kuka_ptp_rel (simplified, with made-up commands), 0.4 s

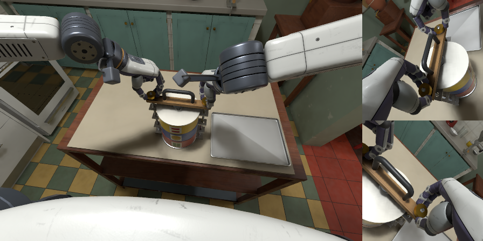R joints 118 28 -112 129 65 -68 96, 447 -28 239, 0 0 -100, 98 22 0, 20, tips 10 28 124, 24 63 125, 6 64 125, -10 40 59, -21 40 53. L joints 122 59 -120 127 94 -43 13, 451 147 242, 0 0 -100, -60 80 0, 21, tips 15 -29 124, 23 -65 126, 6 -65 124, -10 -40 59, -21 -39 53. Torso joints 744. Base. Head 7 56. Camera 120 9 603, 56 7 -83, 13 -99 0

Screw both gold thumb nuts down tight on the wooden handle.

R: PTP_REL {A1 0.90, A2 -8.10, A3 0.83, A4 -3.89, A5 7.21, A6 -12.68, A7 20.23}
R: GRIP(4.7)
R: SET_thumb({thumb_x 2.3, thumb_y 0.5, thumb_z -0.1})
R: SET_index({index_x 0.2, index_y 1.6, index_z 0.5})
R: SET_middle({middle_x -0.2, middle_y -1.5, middle_z -0.1})
R: SET_ring({ring_x 0.1, ring_y 1.1, ring_z -1.7})
R: SET_little({little_x -0.5, little_y 1.1, little_z -2.2})
L: PTP_REL {A1 0.14, A2 -0.08, A3 0.10, A4 0.04, A5 0.09, A6 -0.13, A7 0.12}
L: GRIP(6.0)
L: SET_ring({ring_x -0.8, ring_y -1.5, ring_z -1.9})
L: SET_little({little_x -0.4, little_y -0.9, little_z -1.8})
SET_torso({t1 -1.0})
